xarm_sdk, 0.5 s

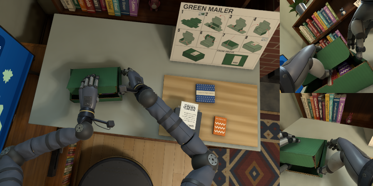R 624 -11 242, -6 58 -81, 100 1 -6, 84, tips 16 -3 124, 21 96 125, 4 96 126, -13 96 121, -28 97 106. L 592 95 266, 64 3 -77, -77 -5 -64, 54, tips 16 -18 123, 20 -87 125, 4 -87 125, -13 -85 122, -28 -84 109. Base. Camera 351 -127 1214, 24 3 -97, 11 -99 0
right.set_servo_cartesian([624.3, -10.6, 242.4, -175.6, -35.3, 88.1])
right.set_gripper_position(745)
right.move_thumb(16.5, -3.1, 124.0)
right.move_index(21.4, 95.9, 125.1)
right.move_middle(3.6, 96.0, 125.6)
right.move_ring(-12.8, 95.8, 121.4)
right.move_little(-27.7, 96.7, 106.3)
left.set_servo_cartesian([592.1, 94.6, 265.6, -140.2, -0.5, -86.3])
left.set_gripper_position(476)
left.move_thumb(15.6, -18.4, 123.2)
left.move_index(20.4, -87.4, 125.3)
left.move_middle(4.1, -87.0, 125.1)
left.move_ring(-13.0, -85.3, 121.8)
left.move_little(-27.7, -84.2, 109.0)
base.move(0.0, 0.0, 0.0)

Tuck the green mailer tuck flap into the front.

right.set_servo_cartesian([620.6, -11.5, 249.6, -174.5, -35.2, 87.0])
right.set_gripper_position(647)
right.move_thumb(7.5, 8.0, 125.0)
right.move_index(21.4, 95.4, 125.2)
right.move_middle(3.6, 96.0, 125.7)
right.move_ring(-12.8, 96.0, 121.4)
right.move_little(-27.3, 97.3, 105.8)
left.set_servo_cartesian([591.1, 94.3, 263.2, -140.6, -0.1, -87.2])
left.set_gripper_position(348)
left.move_thumb(8.1, -36.4, 119.5)
left.move_index(21.4, -67.4, 123.3)
left.move_middle(5.0, -77.0, 124.0)
left.move_ring(-11.8, -78.7, 120.8)
left.move_little(-27.6, -83.5, 109.0)
